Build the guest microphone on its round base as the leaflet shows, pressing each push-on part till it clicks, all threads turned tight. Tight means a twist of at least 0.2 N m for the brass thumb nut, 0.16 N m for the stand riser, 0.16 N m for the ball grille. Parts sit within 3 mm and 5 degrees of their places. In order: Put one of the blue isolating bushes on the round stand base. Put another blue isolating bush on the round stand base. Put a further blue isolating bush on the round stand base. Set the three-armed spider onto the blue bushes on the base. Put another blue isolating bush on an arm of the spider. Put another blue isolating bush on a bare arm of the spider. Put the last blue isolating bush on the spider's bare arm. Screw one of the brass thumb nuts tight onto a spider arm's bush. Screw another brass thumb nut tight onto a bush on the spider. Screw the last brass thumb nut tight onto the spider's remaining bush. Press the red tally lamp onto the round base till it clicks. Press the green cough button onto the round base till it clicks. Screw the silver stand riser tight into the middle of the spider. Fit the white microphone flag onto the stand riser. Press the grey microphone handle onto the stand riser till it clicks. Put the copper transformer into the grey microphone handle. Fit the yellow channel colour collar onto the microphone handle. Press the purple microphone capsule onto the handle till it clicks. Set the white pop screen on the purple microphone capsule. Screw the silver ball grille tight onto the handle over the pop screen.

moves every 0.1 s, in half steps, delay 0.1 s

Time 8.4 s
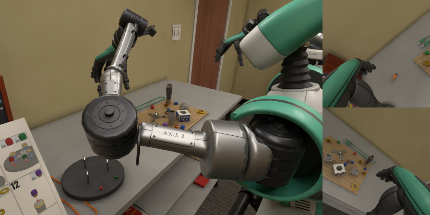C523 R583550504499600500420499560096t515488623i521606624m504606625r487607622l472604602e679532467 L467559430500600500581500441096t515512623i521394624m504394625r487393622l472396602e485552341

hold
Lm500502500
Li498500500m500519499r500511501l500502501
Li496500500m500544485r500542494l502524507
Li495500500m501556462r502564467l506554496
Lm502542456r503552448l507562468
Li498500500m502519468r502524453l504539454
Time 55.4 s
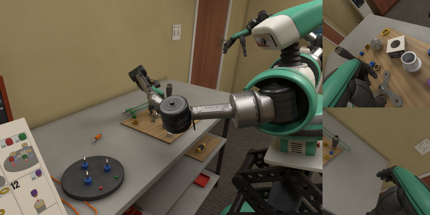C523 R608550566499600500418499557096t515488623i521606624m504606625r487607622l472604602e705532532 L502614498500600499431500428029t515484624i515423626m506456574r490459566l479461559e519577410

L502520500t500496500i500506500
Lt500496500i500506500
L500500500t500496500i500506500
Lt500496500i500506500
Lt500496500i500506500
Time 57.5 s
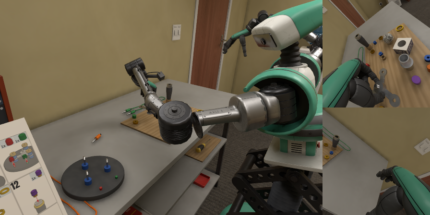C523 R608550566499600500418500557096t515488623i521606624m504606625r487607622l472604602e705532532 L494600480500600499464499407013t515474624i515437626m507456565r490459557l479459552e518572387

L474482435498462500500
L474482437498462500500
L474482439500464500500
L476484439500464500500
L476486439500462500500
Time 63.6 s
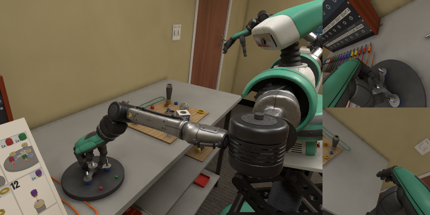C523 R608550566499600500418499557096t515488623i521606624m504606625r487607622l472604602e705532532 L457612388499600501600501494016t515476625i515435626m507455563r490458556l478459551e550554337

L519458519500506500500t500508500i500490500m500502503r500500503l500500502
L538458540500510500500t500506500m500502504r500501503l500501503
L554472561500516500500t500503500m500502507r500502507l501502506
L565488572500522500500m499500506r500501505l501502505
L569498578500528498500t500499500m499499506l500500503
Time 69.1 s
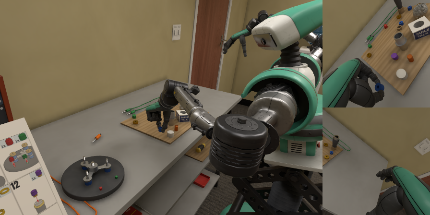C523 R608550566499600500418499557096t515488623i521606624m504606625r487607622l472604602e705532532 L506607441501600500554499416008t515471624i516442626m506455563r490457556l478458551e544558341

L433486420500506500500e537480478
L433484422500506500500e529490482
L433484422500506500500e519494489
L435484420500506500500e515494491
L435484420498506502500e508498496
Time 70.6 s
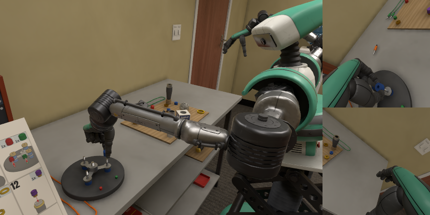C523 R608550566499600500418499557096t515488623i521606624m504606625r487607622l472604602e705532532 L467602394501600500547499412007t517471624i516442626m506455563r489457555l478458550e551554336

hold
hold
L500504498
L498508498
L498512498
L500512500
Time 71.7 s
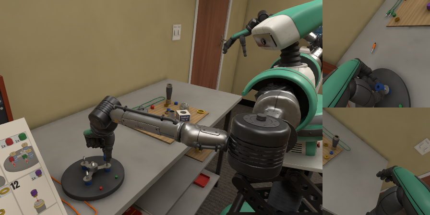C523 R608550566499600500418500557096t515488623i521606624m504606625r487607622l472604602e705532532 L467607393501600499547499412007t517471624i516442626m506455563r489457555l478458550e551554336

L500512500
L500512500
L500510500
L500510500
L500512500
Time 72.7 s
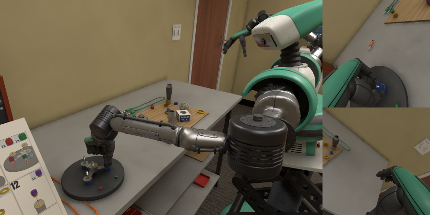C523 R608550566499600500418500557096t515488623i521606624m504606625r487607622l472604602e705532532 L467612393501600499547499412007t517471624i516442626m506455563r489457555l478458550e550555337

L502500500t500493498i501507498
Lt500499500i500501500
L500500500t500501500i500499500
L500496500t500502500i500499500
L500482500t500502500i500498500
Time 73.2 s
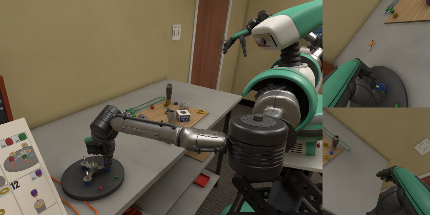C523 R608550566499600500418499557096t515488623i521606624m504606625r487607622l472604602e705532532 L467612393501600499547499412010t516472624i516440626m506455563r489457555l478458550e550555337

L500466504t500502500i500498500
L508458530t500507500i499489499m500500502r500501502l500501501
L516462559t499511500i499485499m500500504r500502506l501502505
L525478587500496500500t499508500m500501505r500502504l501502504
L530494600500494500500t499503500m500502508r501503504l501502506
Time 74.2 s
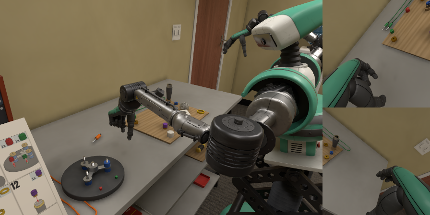C523 R608550566499600500418500557096t515488623i521606624m504606625r487607622l472604602e705532532 L478605429500600499554499416027t515482624i515424625m506457574r491461564l478460558e543559342

L539504606500488500500e453526547
L541504606500486500500
L543502606500486500500
L543504606502488500500
L542502604502488500500
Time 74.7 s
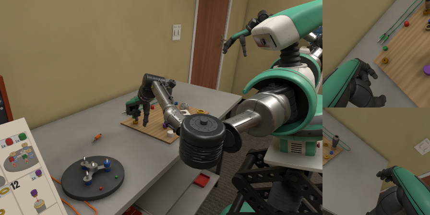C523 R608550566499600500418500557096t515488623i521606624m504606625r487607622l472604602e705532532 L488606457500600499564499423027t515482624i515424625m506457574r490460566l479461559e530566356

L544502603500488500500
L544502603500490500500
L546502603500490500500e468516600
L548502603500492500500e474508602
L550500601500494502500e482510605
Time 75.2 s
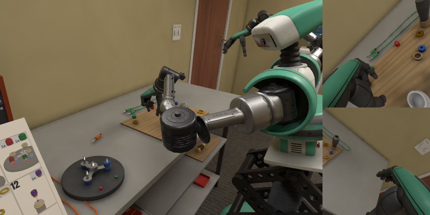C523 R608550566499600500418499557096t515488623i521606624m504606625r487607622l472604602e705532532 L500607484501600499571499430027t515482624i515424625m506457574r490460566l479461559e520573380

L550502601e490512605
L550500601e498508604
L550502599e506504602
L550506589e512502591
L543514576
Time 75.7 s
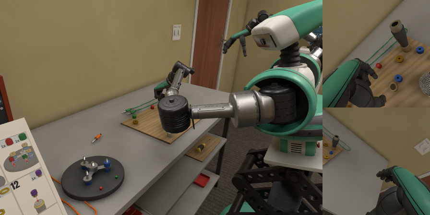C523 R608550566499600500418499557096t515488623i521606624m504606625r487607622l472604602e705532532 L513608510500600499572499431027t515482624i515424625m506457574r490460566l479461559e518575407

L527524544
L511528517
L500520500
L500506498
hold
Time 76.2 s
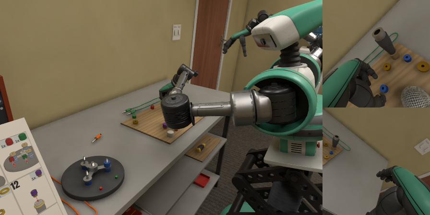C523 R608550566499600500418500557096t515488623i521606624m504606625r487607622l472604602e705532532 L518613518500600499572500431027t515482624i515424625m506457574r490460566l479461559e521577418

hold
L500514500t500497500i500502500
L500528500t500495500i500504500
L500534498
L500530498t500496500i500504500
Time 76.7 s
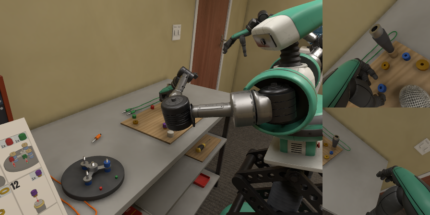C523 R608550566499600500418500557096t515488623i521606624m504606625r487607622l472604602e705532532 L518617518500600500572500431022t515479624i515427625m506457574r490460566l479461559e521578417

L500518498t500496500i500504500
L500506500
Lt500496500i500504500
Lt500496500
Lt500496500i500504500
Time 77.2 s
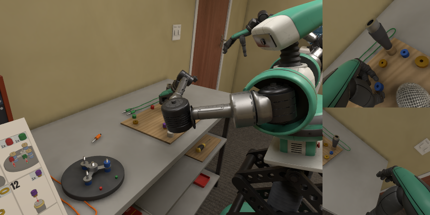C523 R608550566499600500418499557096t515488623i521606624m504606625r487607622l472604602e705532532 L518620518500600500572500431015t515474624i515432625m506457574r490460566l479461559e522580417

Lt500496500i500504500
Lt500496500
Lt500496500i500504500
Lt500496500i500504500
Lt499496500i500504500
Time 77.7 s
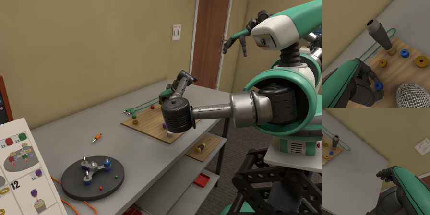C523 R608550566499600500418500557096t515488623i521606624m504606625r487607622l472604602e705532532 L518620518500600500572500431007t516468624i516436625m506457574r490460566l479461559e522580417

Lt500497499i500502499
Lt501493498i501506498m500500498r500500498l500499498
Lt501489496i501510496m500500497r500500497l501500497
Lm500500497l501500497
Lt501489497i502511497m500500497r500500497l501500497
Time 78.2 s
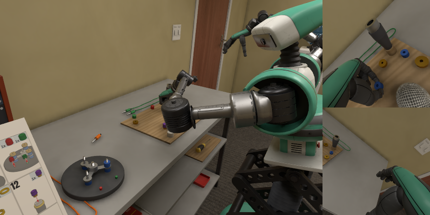C523 R608550566499600500418500557096t515488623i521606624m504606625r487607622l472604602e705532532 L518620518500600500572500431004t516466624i515438625m506456572r490460564l479461557e522580417

Li502510497m500500497r500500497
Lm500500497l500500498
L500496498m500500497r500500497l500500498
L498484496
L493470490m500500497r500499497l500499498
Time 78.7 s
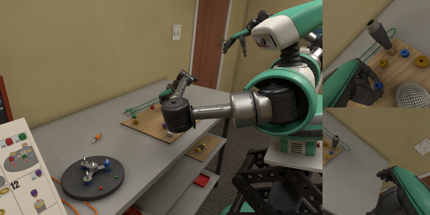C523 R608550566499600500418500557096t515488623i521606624m504606625r487607622l472604602e705532532 L518619518500600500572500431004t516466624i516438625m506456568r490460560l479461554e522580417

L480468463e488482465
L464472434m500500497r500499498l500499498e484482433
L451478413500494500500e487488415
L448484407500490498500e491492412
L448488407500484498500m500499498r500499499l500499499e497490416
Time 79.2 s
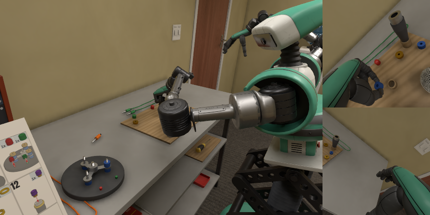C523 R608550566499600500418499557096t515488623i521606624m504606625r487607622l472604602e705532532 L510613504500600500574500433004t516466624i516438625m507456564r490459557l478459551e519576405

L448486407500478500500e501488420
L448486407498474500500e505486426
L448488407498472500500r499498499e510488429
L448486407498470500500e512486433
L448488407498468500500e514484435
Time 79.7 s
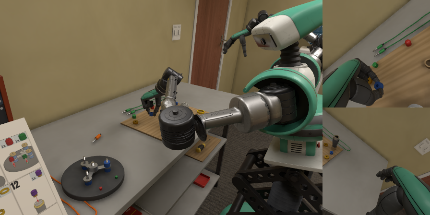C523 R608550566499600500418499557096t515488623i521606624m504606625r487607622l472604602e705532532 L496609480500600500587500450005t516466624i516438625m507455563r490458556l478458551e519574384

L450488407498466500500e516484439
L448486407500466500500e521482443
L448486407500466500500
L448484407498466500500
L450486407498466500500
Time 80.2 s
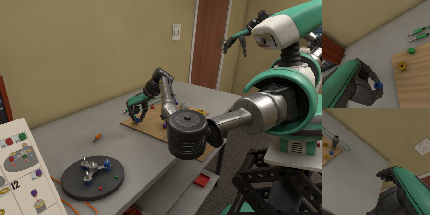C523 R608550566499600500418499557096t515488623i521606624m504606625r487607622l472604602e705532532 L482606455500600500598500478005t516466624i516438625m507455562r489457556l478458551e524569368

L450486407498468500500
L450486407500468500500
L448484407500470500500
L448484407498472500500
L448484407498476500500
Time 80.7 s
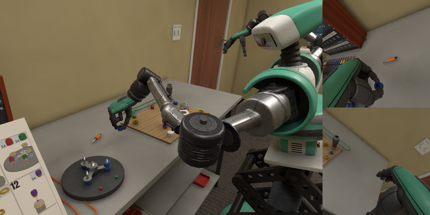C523 R608550566499600500418499557096t515488623i521606624m504606625r487607622l472604602e705532532 L469602431500600500600500507005t516466624i516438625m507455562r489457556l478458551e530566357

L450486407498480500500
L450486407500484500500
L450486407
L450488407
L455496415
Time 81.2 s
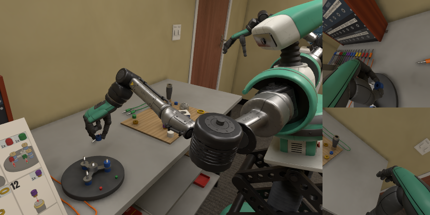C523 R608550566499600500418499557096t515488623i521606624m504606625r487607622l472604602e705532532 L456598407501600500598499520005t516466624i516438625m507455562r489457556l478458551e536562349

L464506428
L477518457
L491524485
L500518500
hold
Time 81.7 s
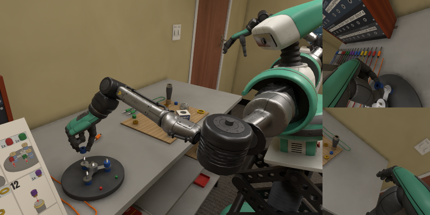C523 R608550566499600500418499557096t515488623i521606624m504606625r487607622l472604602e705532532 L449602394501600500598499520005t516466624i516438625m507455562r489457556l478458551e539560345

hold
hold
L500502500
L498506500
L498510500
L500512502t502489496i501510497
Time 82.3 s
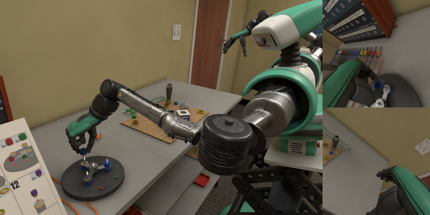C523 R608550566499600500418500557096t515488623i521606624m504606625r487607622l472604602e705532532 L449603394501600499598500520005t516466624i516438625m507455562r489457556l478458551e539561345

L502512500
L502512500
L500512500
L500512500
L500512500
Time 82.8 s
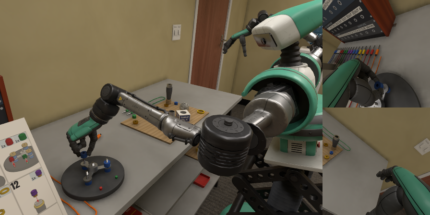C523 R608550566499600500418499557096t515488623i521606624m504606625r487607622l472604602e705532532 L449606395501600499598500520005t516466624i516438625m507455562r489457556l478458551e539561345

L500510500
L500510500
L500512500
L500512500
L500512500
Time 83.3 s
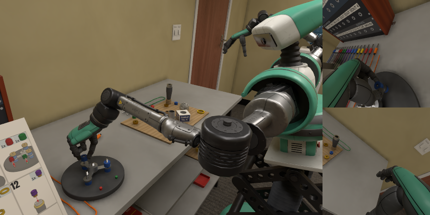C523 R608550566499600500418499557096t515488623i521606624m504606625r487607622l472604602e705532532 L449609395501600499598500520005t516466624i516438625m507455562r489457556l478458551e539561345

L500510500
L502510500
L502508500
hold
hold
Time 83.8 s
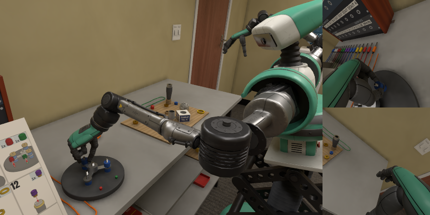C523 R608550566499600500418499557096t515488623i521606624m504606625r487607622l472604602e705532532 L449612395500600499598500520005t516466624i516437625m507455562r489457556l478458551e539562345

L500500500t500491497
Lt500495499i500505499
L500502500t501500500i500499500
L500500500t500501500
L500496500t500501500i500498500
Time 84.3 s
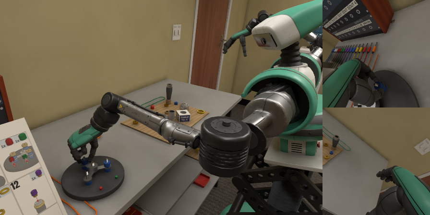C523 R608550566499600500418499557096t515488623i521606624m504606625r487607622l472604602e705532532 L449612395500600499598500520006t516467624i515436625m507455562r489457556l478458551e539562345

L500480500t500502500i500498500
L502462502t500503500i500497500
L513440517498508500500t499511500i500491500m500501505r500501502l500501501
L528430538496518500500t499512500i500491500m500502507r500502506l501502505
L544442563494526500500t499510500m500502508r500502504l501501504
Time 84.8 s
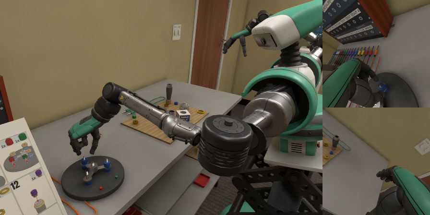C523 R608550566499600500418500557096t515488623i521606624m504606625r487607622l472604602e705532532 L451603397500600498599500516016t516474624i515430625m507456565r490458557l478459551e539561345

L557464583494528498500m500500506r500501507l501501506
L564480594494532498500m500499505
L564486596492534498500r500501505l500501504e481502517
L562492598492538500500r500500502l500500502
L560494597492538500500
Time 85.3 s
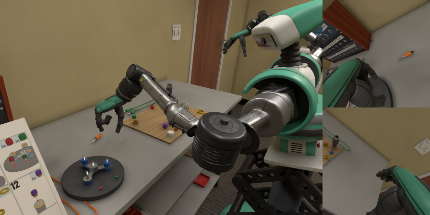C523 R608550566499600500418500557096t515488623i521606624m504606625r487607622l472604602e705532532 L466596419499600492599500489026t515481624i515425625m507456574r490460565l478461559e537561348

L558500595494538500500l501500501
L556500591494538500500
L554502589494538502500
L553502587494538502500
L553504587494538504500e473508544
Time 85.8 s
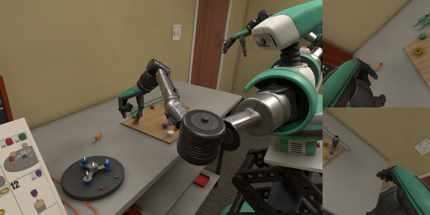C523 R608550566499600500418500557096t515488623i521606624m504606625r487607622l472604602e705532532 L480596443494599487590500456026t515481624i515425625m507456574r490459566l479461560e530564357

L549504585494538504500
L549504585494538504500
L549506585494538504500
L547506585494538504500
L545506583496538506500
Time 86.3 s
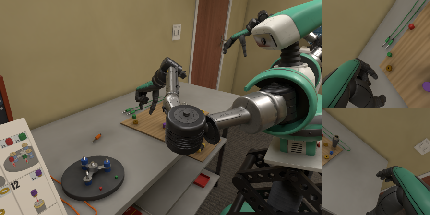C523 R608550566499600500418500557096t515488623i521606624m504606625r487607622l472604602e705532532 L493597465484598484569500428026t515481624i515425625m507456574r490459566l479461560e523567370

L547506585496538506500e482506559
L547506585496538506500e484502563
L547506587498538506500e486504567
L548508589498538506500
L546510591498538506500
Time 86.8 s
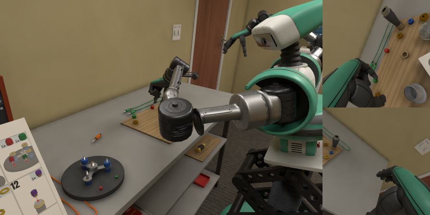C523 R608550566499600500418500557096t515488623i521606624m504606625r487607622l472604602e705532532 L505599488474596488541499409026t515481624i515425625m507456574r490459566l479461560e518569387

L546508593498538508500
L548510597500538508500
L548512599500538508500e507502580
L546514601500536508500e511500581
L544516603502534508500e515502583
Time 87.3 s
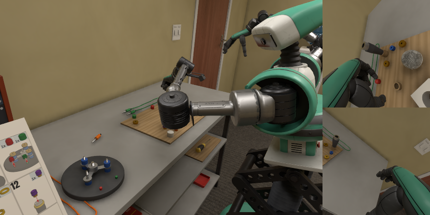C523 R608550566499600500418499557096t515488623i521606624m504606625r487607622l472604602e705532532 L517602513465594496507499400026t515481624i515425625m507456574r490459566l479461560e518571408

L544518603502532506500e521506583
L542520602502530506500e527506580
L536526592502524504500e533508574
L529534576502516504500e532512560
L517536545502508502500e520514535
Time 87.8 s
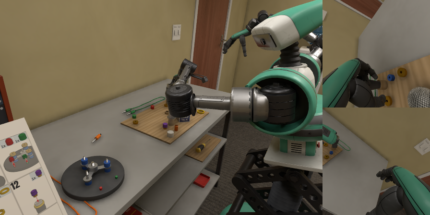C523 R608550566499600500418499557096t515488623i521606624m504606625r487607622l472604602e705532532 L528607539461592506482499402026t515481624i515425625m507456574r490459566l479461560e524572430

L505534516502504500500e509516509
L498520502
L498506498
L500502498
hold
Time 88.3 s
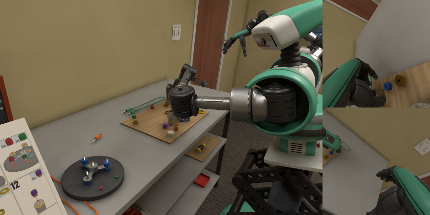C523 R608550566499600500418499557096t515488623i521606624m504606625r487607622l472604602e705532532 L529613543461592508479500402026t515481624i515425625m507456574r490459566l479461560e527575434

hold
hold
hold
hold
L500502500
L500514498t500495500i500504500
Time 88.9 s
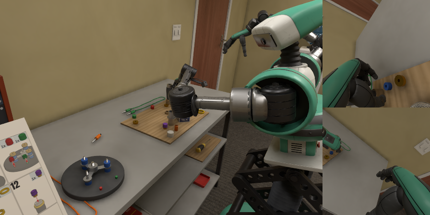C523 R608550566499600500418500557096t515488623i521606624m504606625r487607622l472604602e705532532 L529613543461592508479500402026t515481624i515425625m507456574r490459566l479461560e527575434

L502528498
L502532498i500504500
L500528500t500496500i500504500
L500518500i500504500
Lt500497500i500504500
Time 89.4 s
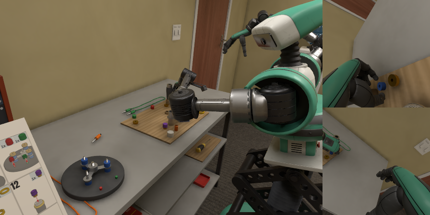C523 R608550566499600500418500557096t515488623i521606624m504606625r487607622l472604602e705532532 L529619543461592508479500402019t515476624i515430625m507456574r490459566l479461560e528578433

Lt500496500i500504500
Li500504500
Lt500496500i500504500
Lt500496500i500504500
Lt500496500i500504500
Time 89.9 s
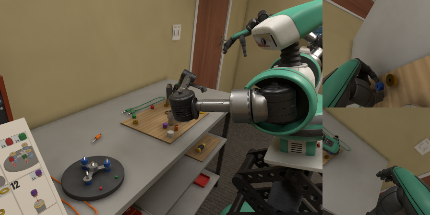C523 R608550566499600500418500557096t515488623i521606624m504606625r487607622l472604602e705532532 L529620543461592508479500402011t515471624i516436625m507456574r490459566l479461560e528578433

Lt500496500i500504500
Lt500499500i500501500
Lt500495498i501505498m500500499r500500499l500500499
L500498500t500491497i501510497m500500497r500500497l500500497
L500484498t501489497i502511497l501500497
